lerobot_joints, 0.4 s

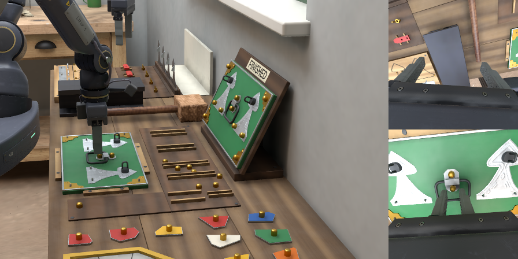R joints -35 48 1 111 -30 37 42, 358 20 38, 0 0 -100, 33 -94 0, 23. L joints 17 2 -15 100 -18 68 -27, 330 451 228, 0 0 -100, 0 -100 0, 110. Torso joints 504. Base. Camera 775 -1411 590, -12 94 -32, 99 13 1
{"right_j1.pos": -34.5, "right_j2.pos": 48.1, "right_j3.pos": 1.1, "right_j4.pos": 110.9, "right_j5.pos": -29.6, "right_j6.pos": 36.5, "right_j7.pos": 42.4, "right_grip.pos": 21, "left_j1.pos": 16.6, "left_j2.pos": 1.7, "left_j3.pos": -15.3, "left_j4.pos": 100.3, "left_j5.pos": -17.8, "left_j6.pos": 68.2, "left_j7.pos": -26.6, "left_grip.pos": 100, "t1.pos": 504.3, "forward.pos": 0.0, "left.pos": 0.0, "turn_left.pos": 0.0}

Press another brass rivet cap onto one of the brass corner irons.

{"right_j1.pos": -25.7, "right_j2.pos": 37.9, "right_j3.pos": 0.4, "right_j4.pos": 116.9, "right_j5.pos": -30.3, "right_j6.pos": 38.3, "right_j7.pos": 33.0, "right_grip.pos": 21, "left_j1.pos": 16.6, "left_j2.pos": 1.7, "left_j3.pos": -15.3, "left_j4.pos": 100.3, "left_j5.pos": -17.8, "left_j6.pos": 68.2, "left_j7.pos": -26.6, "left_grip.pos": 100, "t1.pos": 504.3, "forward.pos": 0.0, "left.pos": -0.1, "turn_left.pos": 0.0}
